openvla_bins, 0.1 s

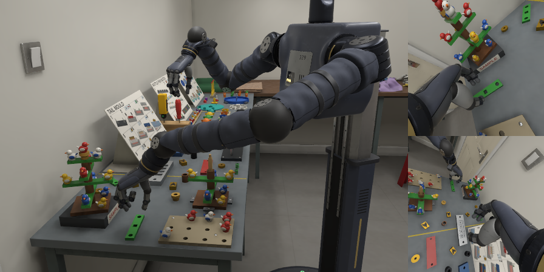R -82 -164 1292, 4 95 31, -70 25 -67, 38, tips 15 20 124, 24 73 125, 6 73 126, -10 41 66, -21 39 60. L -200 203 1012, 4 95 31, 99 1 -14, 35, tips 15 -22 124, 24 -72 125, 6 -72 126, -10 -40 66, -21 -39 59. Base. Camera 1374, -3 -95 -31

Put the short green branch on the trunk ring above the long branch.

128 128 128 128 128 128 101 128 128 128 128 128 128 128 128 128 128 128 128 128 128 128 127 133 129 128 125 127 94 128 128 128 128 128 128 128 128 128 128 128 128 128 128 128 128 128 128
